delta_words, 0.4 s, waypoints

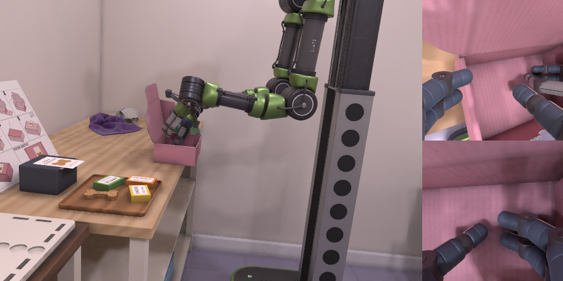R -113 384 1527, -37 91 -20, 0 21 98, 10, tips 0 -13 145, 12 14 146, -12 14 146. L -118 279 1382, -42 78 46, 37 -31 87, 45, tips 0 29 145, 12 -28 147, -12 -38 147. Base. Camera 414, 2 22 97, 100 -8 0

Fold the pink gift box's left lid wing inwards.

R left 5 down 25 away 4 tipright 1 close 10t500513496i500490497m500490498 L left 22 up 11 near 42 tipaway 3 cw 4 tipleft 4 open 7t500507500i500493500m500504500 B500500500
